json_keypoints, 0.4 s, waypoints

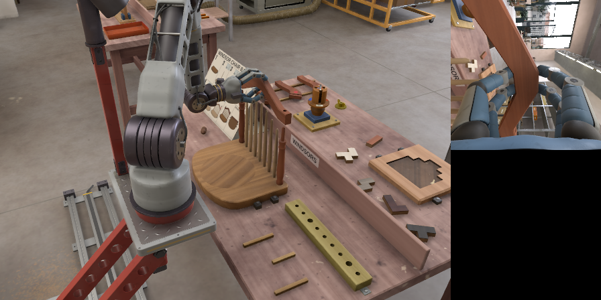R 651 320 379, 100 0 -1, 1 0 100, 33, tips 18 -24 146, 18 25 146, -18 26 146, -18 -23 146. Base. Camera -4 -823 1012, 34 75 -57, 91 -42 -2
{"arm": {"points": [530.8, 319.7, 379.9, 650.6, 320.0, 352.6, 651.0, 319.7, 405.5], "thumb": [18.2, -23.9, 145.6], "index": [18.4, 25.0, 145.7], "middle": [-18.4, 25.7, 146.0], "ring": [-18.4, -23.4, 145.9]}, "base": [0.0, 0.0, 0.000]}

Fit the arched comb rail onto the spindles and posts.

{"arm": {"points": [529.8, 320.4, 354.0, 649.8, 320.7, 335.5, 649.7, 320.3, 373.6], "thumb": [18.7, 9.8, 128.0], "index": [17.4, -22.0, 118.7], "middle": [-19.4, -22.3, 117.9], "ring": [-19.4, 22.6, 119.9]}, "base": [0.0, -0.1, 0.000]}
